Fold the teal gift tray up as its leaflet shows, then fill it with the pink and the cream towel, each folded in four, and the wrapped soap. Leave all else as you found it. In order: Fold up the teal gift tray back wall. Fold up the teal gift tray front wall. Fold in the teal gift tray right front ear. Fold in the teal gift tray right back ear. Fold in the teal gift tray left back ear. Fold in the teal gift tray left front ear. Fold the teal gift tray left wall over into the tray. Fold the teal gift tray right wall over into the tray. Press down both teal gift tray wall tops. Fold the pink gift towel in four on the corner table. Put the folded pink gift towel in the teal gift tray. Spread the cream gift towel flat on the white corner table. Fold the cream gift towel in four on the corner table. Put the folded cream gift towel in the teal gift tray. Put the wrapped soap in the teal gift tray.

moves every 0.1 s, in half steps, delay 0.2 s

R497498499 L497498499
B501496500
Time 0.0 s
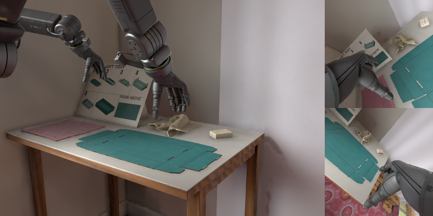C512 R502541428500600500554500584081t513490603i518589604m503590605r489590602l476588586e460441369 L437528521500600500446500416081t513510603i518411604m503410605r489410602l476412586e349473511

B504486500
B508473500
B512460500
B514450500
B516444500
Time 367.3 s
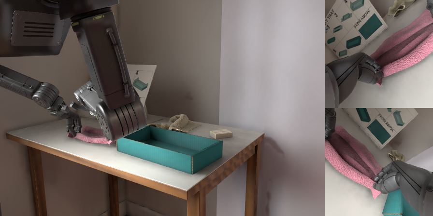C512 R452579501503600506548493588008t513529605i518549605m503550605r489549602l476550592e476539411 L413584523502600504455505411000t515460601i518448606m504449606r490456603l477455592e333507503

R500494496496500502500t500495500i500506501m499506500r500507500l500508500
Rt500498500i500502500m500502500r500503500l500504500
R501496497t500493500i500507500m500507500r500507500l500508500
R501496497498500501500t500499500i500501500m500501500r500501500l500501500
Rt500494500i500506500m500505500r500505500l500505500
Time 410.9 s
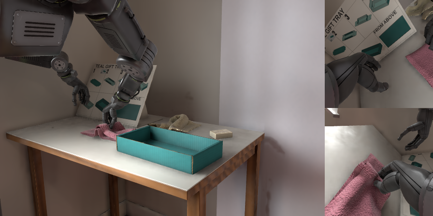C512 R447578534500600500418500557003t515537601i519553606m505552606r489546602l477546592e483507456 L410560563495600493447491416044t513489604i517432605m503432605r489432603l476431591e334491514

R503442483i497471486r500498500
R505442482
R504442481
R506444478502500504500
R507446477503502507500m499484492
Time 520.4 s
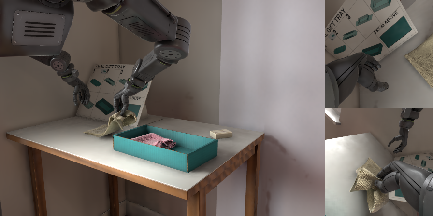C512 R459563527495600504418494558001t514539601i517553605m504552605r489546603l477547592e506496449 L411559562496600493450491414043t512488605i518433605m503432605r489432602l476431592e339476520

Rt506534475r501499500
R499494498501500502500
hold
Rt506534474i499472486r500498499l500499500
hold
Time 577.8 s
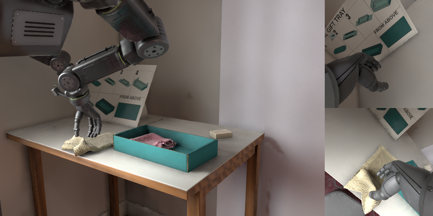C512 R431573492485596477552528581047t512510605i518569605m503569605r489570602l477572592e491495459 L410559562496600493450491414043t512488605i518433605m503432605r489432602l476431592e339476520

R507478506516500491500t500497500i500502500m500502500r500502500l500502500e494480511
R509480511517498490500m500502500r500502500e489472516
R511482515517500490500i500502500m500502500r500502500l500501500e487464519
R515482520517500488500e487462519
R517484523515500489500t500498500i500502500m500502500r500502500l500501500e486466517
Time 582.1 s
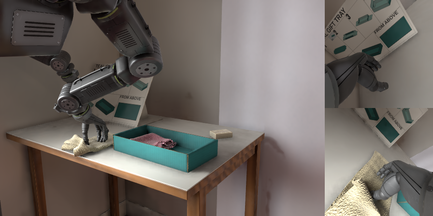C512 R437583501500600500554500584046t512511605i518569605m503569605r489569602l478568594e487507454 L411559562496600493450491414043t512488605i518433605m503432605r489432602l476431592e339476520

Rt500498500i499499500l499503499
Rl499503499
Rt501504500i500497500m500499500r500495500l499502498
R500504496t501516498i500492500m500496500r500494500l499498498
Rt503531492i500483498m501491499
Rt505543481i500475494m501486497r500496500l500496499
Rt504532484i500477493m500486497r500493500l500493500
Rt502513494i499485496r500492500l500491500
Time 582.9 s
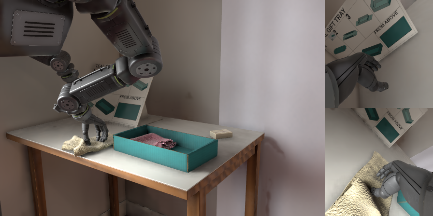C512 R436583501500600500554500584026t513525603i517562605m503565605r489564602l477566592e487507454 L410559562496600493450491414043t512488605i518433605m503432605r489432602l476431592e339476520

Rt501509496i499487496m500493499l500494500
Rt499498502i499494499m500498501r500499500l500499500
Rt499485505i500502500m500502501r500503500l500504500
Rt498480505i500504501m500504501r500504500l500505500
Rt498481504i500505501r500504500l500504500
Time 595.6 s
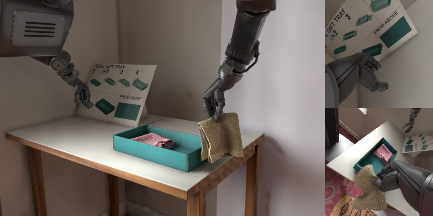C512 R537551449515598487425520563000t521537602i518553606m503546604r490542602l477543592e536468379 L411559562496600493450491414043t512488605i518433605m503432605r489432602l476431592e339476520

R470516520494500492500
R469516523494500492500
R469516523494500492500
R469516523493500490500
R469516523491500491500
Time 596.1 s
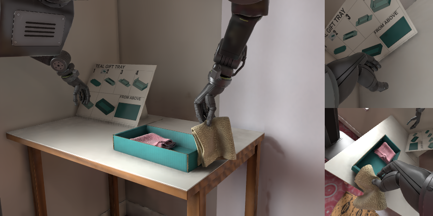C512 R533555453519597483426526562000t521537602i518553606m503546604r490542602l477543592e537468385 L411559562496600493450491414043t512488605i518433605m503432605r489432602l476431592e339476520

R469516523491500491500
R469516523491500491500
R470516522493500490500
R470518522493500490500
R470518522493500490500
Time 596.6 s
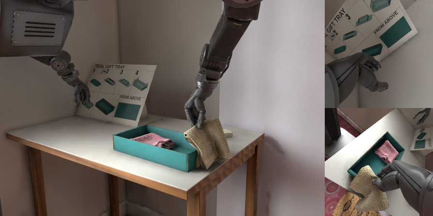C512 R527558458525594478428534560000t521537602i518553606m503546604r490542602l477543592e537469393 L411559562496600493450491414043t512488605i518433605m503432605r489432602l476431592e339476520

R470518522493500490500
R470518522493500490500
R470518520491500491500
R470518520491500491500e492524545
R470518520492500492500m501490495e491528539
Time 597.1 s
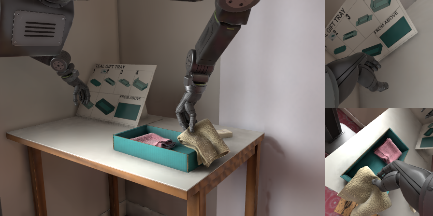C512 R521563463533591473431542558000t521537602i518553606m503545603r490542602l477543592e537469403 L411559562496600493450491414043t512488605i518433605m503432605r489432602l476431592e339476520

R470518522494500492500e490528537
R470518522494500492500
R472518521494502492500
R472516521
R475514518498500495500
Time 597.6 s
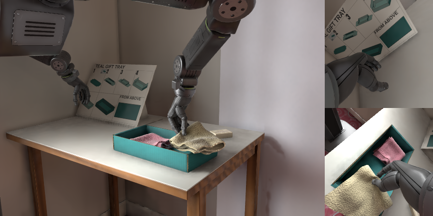C512 R516566467538587468433549556000t521537602i518553606m501545603r490541602l477543592e535474411 L411559562496600493450491414043t512488605i518433605m503432605r489432602l476431592e339476520

R480510513498500496500
R484506509498500496500
R488504508
R491502504499500498500
R495502502
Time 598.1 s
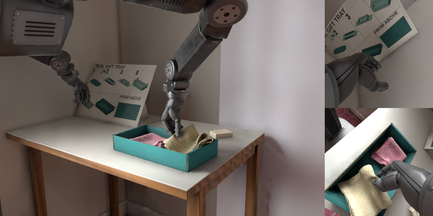C512 R511569470540585466435552555000t521537603i517553606m501545603r490541602l477543592e533476418 L411559562496600493450491414043t512488605i518433605m503432605r489432602l476431592e339476520

hold
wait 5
R499500498
R496502500
R492504501499500498500
R486506504
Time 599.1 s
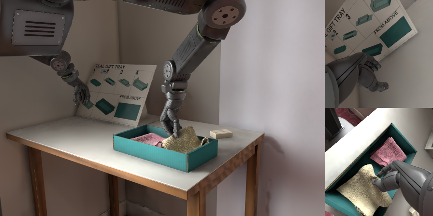C512 R511569471541585466435553555000t521537603i517552606m501545603r490541602l477543592e533476419 L411559562496600493450491414043t512488605i518433605m503432605r489432602l476431592e339476520

R483510505
R484512507497500499500
R482512508
R482512508
R481512506499500498500
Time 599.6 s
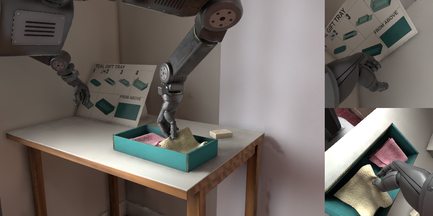C512 R508571472541584465435554554000t521537603i517552606m501544603r490541602l477543592e532478422 L411559562496600493450491414043t512488605i518433605m503432605r489432602l476431592e339476520

R483514505
R484514507499500498500
R484514507
R484514507499500498500
R485514505
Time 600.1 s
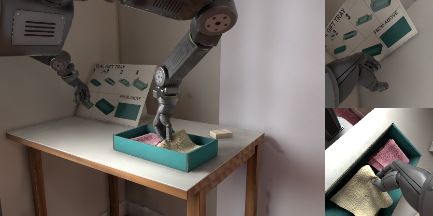C512 R505574474542584465436555554000t521537603i517552606m501544603r490541602l477543592e530480425 L411559562496600493450491414043t512488605i518433605m503432605r489432602l476431592e339476520

R488512503499500498500
R492508501
hold
hold
hold
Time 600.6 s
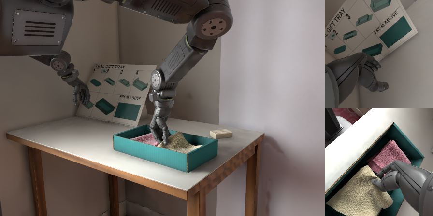C512 R502577475543583464436556553000t521537603i517552606m501544603r490541602l477543592e528482428 L411559562496600493450491414043t512488605i518433605m503432605r489432602l476431592e339476520

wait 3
R501500497
hold
hold
R501502497
R501506497e497498508
R503508497
R503508497t500537473i498469485
R502504495t498529482i499475489m503494497r500502500l499502500
R504500494t494510496i500487496m502499500r500504499l499505500
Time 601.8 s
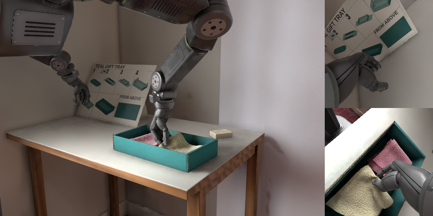C512 R502578475543583464436556553000t521537603i517552606m501544603r490541602l477543592e527482429 L411559562496600493450491414043t512488605i518433605m503432605r489432602l476431592e339476520

R506496493t492492501i500499499m501507502r500508500l500509500
R506494493t491493502i500497499m501505502l499506500
R506494493t490488501i500502499m501509501r500509500l501507500
R506494493t492494500i500499499m501504500r500504500l500503500
R508494492t495490499i500506499m500507500r500507500l500507500
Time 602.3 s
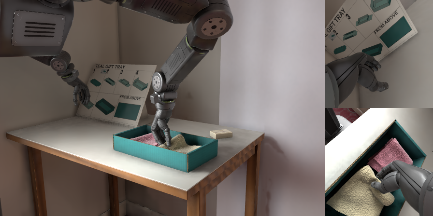C512 R503578475543583464436556553009t517530604i517552606m503550605r490548602l477551592e528482429 L411559562496600493450491414043t512488605i518433605m503432605r489432602l476431592e339476520

R508494492t500498500i500502500m500501500r500502500l500503500
R505494491t503496500i500507500m500505500r500507500l500507500
R506494493t503499500i500503500m500502500r500504500l500504500
R502492495t502496500i500505500m500505500r500506500l500506500
R499490498t501499500i500502500m500502500r500502500l500502500
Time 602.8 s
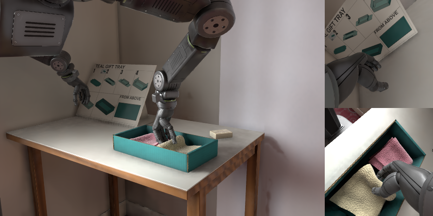C512 R505577474543583464436556553024t511520605i518557605m504557605r490556602l477558592e529481427 L411559562496600493450491414043t512488605i518433605m503432605r489432602l476431592e339476520

R494486501t500497500i500503500m500503500r500503500l500503500
R491480504501500502500t500498500
R489474505503500503500t500497500i500503500m500503500r500503500l500503500
R490470507
R493468505503502503500t500497500i500502500m500502500r500502500l500502500
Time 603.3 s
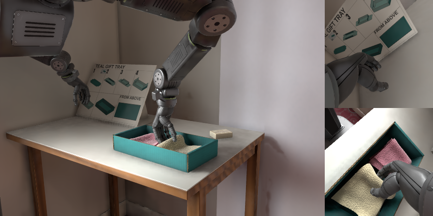C512 R504575474543583464436556553033t512517604i518562605m504562606r490562602l477564592e529480427 L411559562496600493450491414043t512488605i518433605m503432605r489432602l476431592e339476520

R495468504504502505500i500502500m500502500r500502500l500502500
R499468503505504507500t500497500i500502500m500502500r500503500l500502500
R501468502506504508500i500502500m500502500l500502500
R505468502508506508500t500497500i500503500m500503500r500503500l500503500
R506468504508506508500l500502500
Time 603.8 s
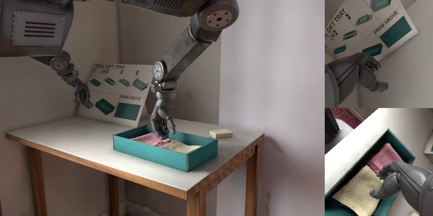C512 R503569475540585466435552555040t512513604i518565605m504565606r489566602l477568592e530477425 L411559562496600493450491414043t512488605i518433605m503432605r489432602l476431592e339476520

R509466505508506508500t500497500i500503500m500503500r500503500l500503500
R510466507509506509500r500502500
R511468506508506508500t500497500i500503500m500503500r500503500l500502500
R511472504506506508500r500502500
R510478502505504507500l500501500
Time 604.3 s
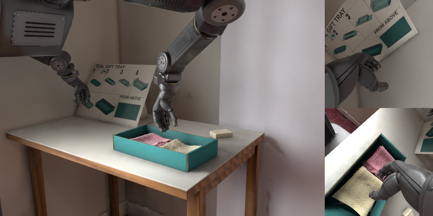C512 R504563476535588469435547560047t512510605i518569605m504569606r489570602l477572592e533474420 L411559562496600493450491414043t512488605i518433605m503432605r489432602l476431592e339476520

R507484501
hold
hold
R501498497500502500500
R499498498
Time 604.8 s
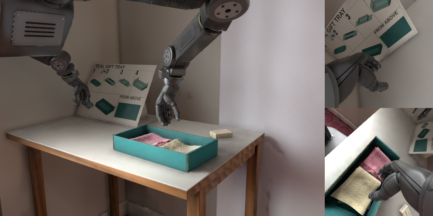C512 R506559477529591471435541564051t512508605i518571605m503571606r489572602l477574592e534473417 L411559562496600493450491414043t512488605i518433605m503432605r489432602l476431592e339476520

hold
R499498498
R502498499
R505498502503500501500
R512496508504502500500t500499500i500501500m500501500r500501500l500501500e500492504
R520494515508504499500e500496500
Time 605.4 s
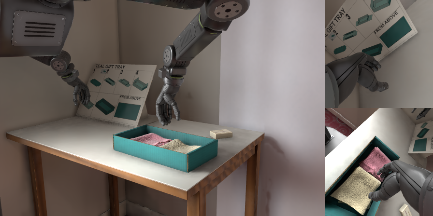C512 R506558477529591471435541564051t512508605i518571605m503571606r489572602l477574592e534473417 L411559562496600493450491414043t512488605i518433605m503432605r489432602l476431592e339476520

R530490524513508499500t501498500i500502500m500502500r500502500l500501500e501494497
R541488532514510498500
R548486540519510498500t500498500i500502500m500502500r500502500l500501499
R553486545521512497500
R555486546521512497500t500498500i500502500m500502500r500502500l500502499
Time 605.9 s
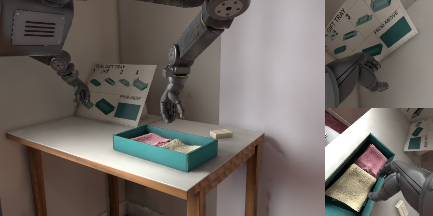C512 R509558481529592474437538568054t513506605i518573605m503573606r489573602l477575592e534472416 L411559562496600493450491414043t512488605i518433605m503432605r489432602l476431592e339476520

R556488547521512497500t500498500
R556490547521512497500t500498500i500502500m500502500r500502500l499505499
R556492547521512497500t500498500
R556494547523512497500t500498500i500502500m500502500r500502500l500504499
R556494547523514497500e496508515
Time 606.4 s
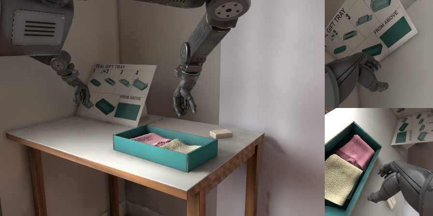C512 R521555491528595486444528578059t513504605i518576605m503576606r489576602l477575592e534473415 L411559562496600493450491414043t512488605i518433605m503432605r489432602l476431592e339476520

R557496549522514495500t500498500i500502500m500502500r500502500l500501499
R555496550521514493500
R555498550522514490500t500498500m500502500r500502500l499503499
R552498549521514488500i500501500
R554500548521514488500t500498500i500502500m500502500
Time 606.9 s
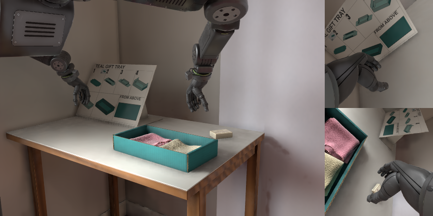C512 R532554502530595496452518586065t512501605i518578605m503578606r489579602l477577591e533475417 L411559562496600493450491414043t512488605i518433605m503432605r489432602l476431592e339476520

R554502548521514488500r500501500l500502499
R554502548521514488500t500498500i500502500r500502500l500502499
R552504547519514489500t500499500
R548502544519514489500t500499500m500501500
R540504537516512491500e481514537
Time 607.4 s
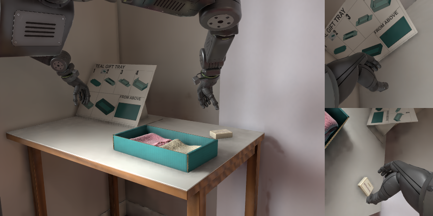C512 R544555512536593506462509592070t512498605i518580605m503580606r489581602l477580590e531478422 L411559562496600493450491414043t512488605i518433605m503432605r489432602l476431592e339476520

R531502530514510492500e484514527
R522500519e487506525
R513500510507504495500e492506517
R506500504e494504511
Re496506506
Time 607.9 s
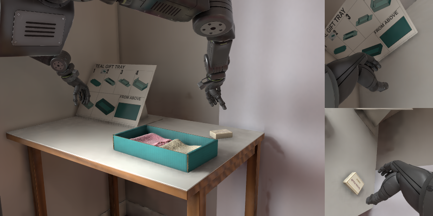C512 R552555520542590513469501595071t512497605i518581605m503581606r489582602l477581590e528481428 L411559562496600493450491414043t512488605i518433605m503432605r489432602l476431592e339476520

hold
R497498497500500500500
hold
L499500498
R498508496e497512503 L499508498e505508502
R499524498e497528503 L499526498e506524504
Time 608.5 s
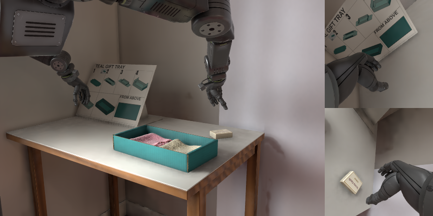C512 R553555521543589514470500595071t512497605i518581605m503581606r489582602l477581590e528482428 L411559562496600493450491414043t512488605i518433605m503432605r489432602l476431592e339476520

R499544498e497548503 L499544498e506544504
R499560498e495562504 L501560497e505558502
R498564496e495566504 L501564497e505562502
R498560496e495562504 L499560498e505558502
R498552496e497556503 L499552498e503554503
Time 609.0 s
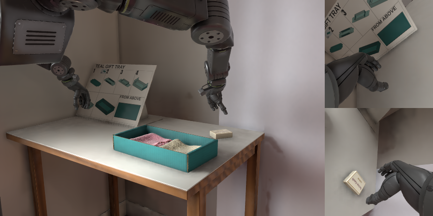C512 R553561521543589513470500595071t512497605i518581605m503581606r489582602l477581590e528487429 L411565562496600493450491414043t512488605i518433605m503432605r489432602l476431592e339482520

R498538496e503546501 L499538498e500548500
hold
hold
R497500497
hold
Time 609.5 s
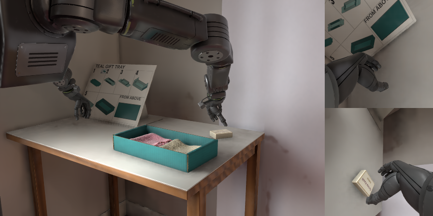C512 R553571521543589513470500595071t512497605i518581605m503581606r489582602l477581590e528497428 L411575562496600493450491414043t512488605i518433605m503432605r489432602l476431592e339492520

hold
hold
R499502498
R502504499
R505512502
R506518504
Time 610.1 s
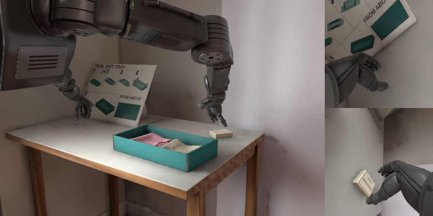C512 R553572521543589513470500595071t512497605i518581605m503581606r489582602l477581590e528498428 L411575562496600493450491414043t512488605i518433605m503432605r489432602l476431592e339492520

R509522505
R507524506
R506526504
R503526501t500501500i500499500r500499500l500501500
R500526500
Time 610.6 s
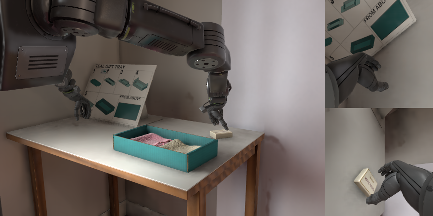C512 R554575522543589513470500595071t512497605i518581605m503581606r489582602l477581589e526501431 L411575562496600493450491414043t512488605i518433605m503432605r489432602l476431592e339492520

R499526498
R499528498t500505501i500497501m500498500
R499526498t500501500i500499500m500499500
R499522498t500504500i500498500l500499500
R498516496t500510501i500495501m500498500
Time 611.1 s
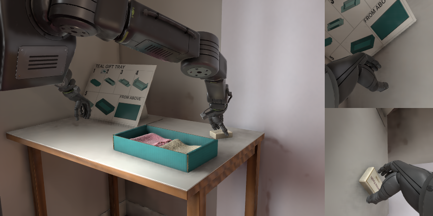C512 R555581523543589513470500595069t512499605i518580606m503581606r489581602l477581589e523507433 L411575562496600493450491414043t512488605i518433605m503432605r489432602l476431592e339492520

Rt500498500i500501500m500499500
hold
R498502496500500500500t500494499i500503499m500501500
Rt500499499i501500499m500498499r500497500l500498501
Rt500501500i501501500m500499500r500496500
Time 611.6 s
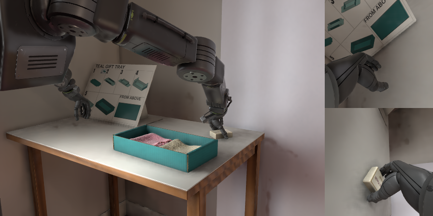C512 R555584523543589514470500595065t512500605i517578606m503579606r489581602l477580589e521510434 L411575562496600493450491414043t512488605i518433605m503432605r489432602l476431592e339492520

Rt500508501i501496501m500497500
Rt501516500i501492501m500495500
Rr500497500l500497501
Rt501512499i501491500m500495500r500494500
Rt500507499i501489500m500494500r500490500l500493502
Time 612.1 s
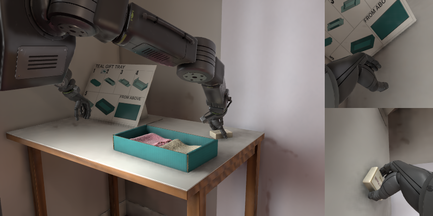C512 R555584523543589514470499595052t513511605i517576606m503575605r489577602l477578590e521510434 L411575562496600493450491414043t512488605i518433605m503432605r489432602l476431592e339492520

Rt500509498i501488499m500492499l500492501
Ri501490499m500494499r500499500
Rt499513498r501499500
Rt500517497i501489500m500493500l500498500
Rl500496500
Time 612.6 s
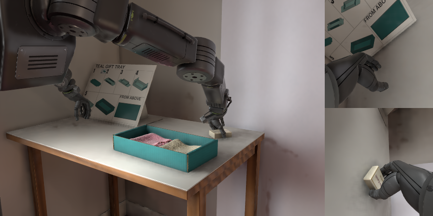C512 R555584523543589514470499595046t514512605i517571605m503571605r489570602l477569592e521510434 L410575562496600493450491414043t512488605i518433605m503432605r489432602l476431592e339492520

Ri500488499m500492499
hold
hold
hold
hold
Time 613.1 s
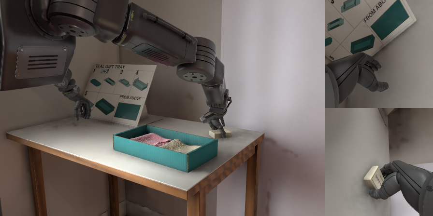C512 R555584523543589514470499595045t514513605i517571605m503570605r490571602l477565592e521510434 L411576562496600493450491414043t512488605i518433605m503432605r489432602l476431592e339492520

R500496496
R500490496
R499482494
R496472495
R495466493
R492458492
R491452491e523456488
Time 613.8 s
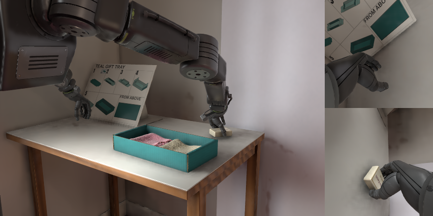C512 R555582523543589514470500595045t514513605i517570605m503570605r490571602l477565592e522508433 L411576562496600493450491414043t512488605i518433605m503432605r489432602l476431592e339492520

R488444488t499517497m501493499r499499500e526448480
R486440482e528444479
R484442479
R482446475500498500500
R478456470500494500500
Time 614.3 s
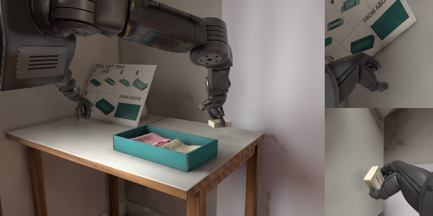C512 R553572521544589514470500595045t513513605i517570605m504570605r489571602l477565592e527499429 L411575562496600493450491414043t512488605i518433605m503432605r489432602l476431592e339492520

R476462465500490500500
R470468457501486502500
R466470452501484502500
R461474447501484502500
R460478445498484501500
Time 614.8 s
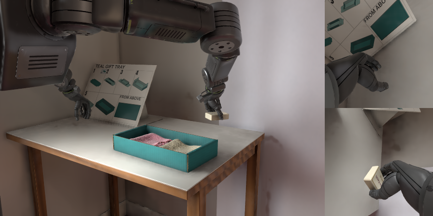C512 R549564515543589516465500594045t513513605i517570605m504570605r489571602l477565592e532492421 L411576562496600492450491414043t512488605i518433605m503432605r489432602l476431592e339492520

R460482444498484501500
R459486442498484501500
R459490442500484500500
R460492444500484500500e508488455
R459496446500482500500
